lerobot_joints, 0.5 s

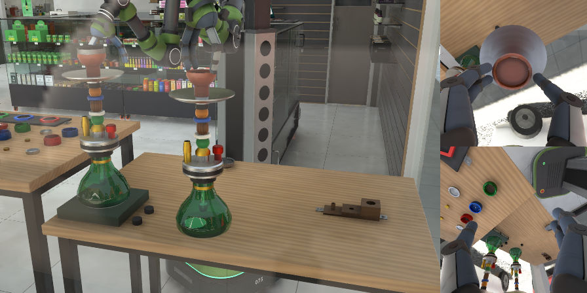R joints -12 4 135 -4 -98 -161, 466 -122 1063, 2 17 -99, -100 9 0, 126, tips 0 -72 145, 12 71 146, -12 71 147. L joints 32 43 85 -34 -102 -138, 572 599 1129, -1 0 -100, 1 100 0, 68, tips 0 42 145, 12 -43 147, -12 -43 147. Torso joints 677. Base. Camera 1227 1457 1277, -61 -73 -31, -77 64 0
{"right_j1.pos": -12.0, "right_j2.pos": 4.1, "right_j3.pos": 135.4, "right_j4.pos": -3.7, "right_j5.pos": -98.4, "right_j6.pos": -161.0, "right_grip.pos": 100, "right_thumb_x.pos": 0.0, "right_thumb_y.pos": -72.1, "right_thumb_z.pos": 145.3, "right_index_x.pos": 11.5, "right_index_y.pos": 71.0, "right_index_z.pos": 146.3, "right_middle_x.pos": -11.5, "right_middle_y.pos": 70.8, "right_middle_z.pos": 146.6, "left_j1.pos": 32.1, "left_j2.pos": 43.3, "left_j3.pos": 85.1, "left_j4.pos": -33.5, "left_j5.pos": -101.7, "left_j6.pos": -137.9, "left_grip.pos": 54, "left_thumb_x.pos": 0.0, "left_thumb_y.pos": 42.2, "left_thumb_z.pos": 145.4, "left_index_x.pos": 11.5, "left_index_y.pos": -43.4, "left_index_z.pos": 146.6, "left_middle_x.pos": -11.5, "left_middle_y.pos": -43.2, "left_middle_z.pos": 146.8, "t1.pos": 677.0, "forward.pos": 0.0, "left.pos": 0.0, "turn_left.pos": 0.0}

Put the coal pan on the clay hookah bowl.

{"right_j1.pos": -12.0, "right_j2.pos": 4.1, "right_j3.pos": 135.4, "right_j4.pos": -3.7, "right_j5.pos": -98.5, "right_j6.pos": -161.0, "right_grip.pos": 100, "right_thumb_x.pos": 0.0, "right_thumb_y.pos": -72.2, "right_thumb_z.pos": 145.1, "right_index_x.pos": 11.5, "right_index_y.pos": 71.0, "right_index_z.pos": 146.3, "right_middle_x.pos": -11.5, "right_middle_y.pos": 70.8, "right_middle_z.pos": 146.6, "left_j1.pos": 30.3, "left_j2.pos": 40.0, "left_j3.pos": 99.6, "left_j4.pos": -36.4, "left_j5.pos": -111.8, "left_j6.pos": -143.6, "left_grip.pos": 81, "left_thumb_x.pos": 0.0, "left_thumb_y.pos": 60.4, "left_thumb_z.pos": 145.4, "left_index_x.pos": 11.5, "left_index_y.pos": -59.4, "left_index_z.pos": 146.6, "left_middle_x.pos": -11.5, "left_middle_y.pos": -59.2, "left_middle_z.pos": 146.8, "t1.pos": 676.9, "forward.pos": 0.0, "left.pos": -0.1, "turn_left.pos": 0.0}
